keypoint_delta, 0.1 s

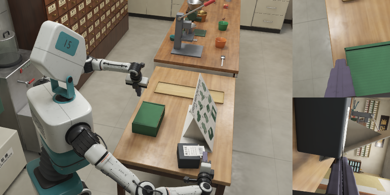R 335 1155 1128, 19 10 98, 2 -99 10, 0. L -21 1065 1552, 9 91 40, 96 3 -27, 0. Base. Camera 2033, 1 58 82, 100 -2 0

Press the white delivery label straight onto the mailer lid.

R500500500 L500500500 B500500500
